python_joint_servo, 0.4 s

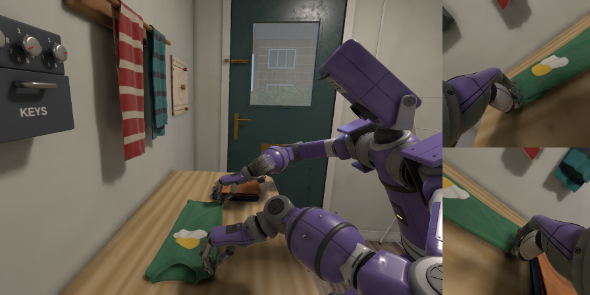R joints 95 53 -74 114 23 -65 70, 603 -179 32, 31 0 -95, 95 1 31, 0, tips 15 44 122, 24 54 125, 4 55 124, -12 50 122. L joints 92 55 -70 115 22 -65 68, 600 190 31, 31 0 -95, -95 0 -31, 0, tips 16 -43 123, 24 -55 125, 4 -54 125, -13 -50 122. Torso joints 337. Base. Camera 549 709 449, 7 -97 -21, -100 -7 2
right.servo_j([1.655, 0.932, -1.288, 1.996, 0.393, -1.132, 1.216])
right.gripper.move(0.000)
right.move_thumb(0.015, 0.044, 0.122)
right.move_index(0.024, 0.054, 0.125)
right.move_middle(0.004, 0.055, 0.124)
right.move_ring(-0.012, 0.050, 0.122)
left.servo_j([1.600, 0.954, -1.228, 2.010, 0.383, -1.131, 1.194])
left.gripper.move(0.000)
left.move_thumb(0.016, -0.043, 0.123)
left.move_index(0.024, -0.055, 0.125)
left.move_middle(0.004, -0.054, 0.125)
left.move_ring(-0.013, -0.050, 0.122)
torso.move(0.337)
base.move(0.000, 0.000, 0.000)

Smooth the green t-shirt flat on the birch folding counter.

right.servo_j([1.626, 0.953, -1.288, 2.041, 0.362, -1.145, 1.242])
right.move_thumb(0.019, 0.067, 0.111)
right.move_index(0.020, 0.039, 0.118)
right.move_middle(0.005, 0.048, 0.121)
left.servo_j([1.571, 0.978, -1.228, 2.054, 0.357, -1.139, 1.218])
left.move_thumb(0.018, -0.067, 0.111)
left.move_index(0.020, -0.039, 0.118)
left.move_middle(0.004, -0.047, 0.122)
